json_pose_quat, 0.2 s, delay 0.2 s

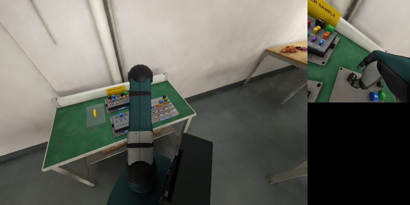R 324 -570 893, 1 1 -100, 39 -92 0, 23, tips 15 21 124, 15 74 125, 7 44 74. Base. Head -68 46. Camera -30 98 1618, 26 -64 -72, -93 -38 0
{"arm": {"position": [0.324, -0.570, 0.893], "rotation": [0.003, -0.980, -0.198, -0.003], "gripper": 0.023, "thumb": [0.015, 0.021, 0.124], "index": [0.015, 0.074, 0.125], "middle": [0.007, 0.044, 0.074]}, "base": [0.000, 0.000, 0.000], "head": [-1.184, 0.804]}

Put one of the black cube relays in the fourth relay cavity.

{"arm": {"position": [0.315, -0.585, 0.872], "rotation": [-0.001, -0.982, -0.190, -0.004], "index": [0.015, 0.073, 0.125], "middle": [0.006, 0.044, 0.075]}, "head": [-1.182, 0.804]}
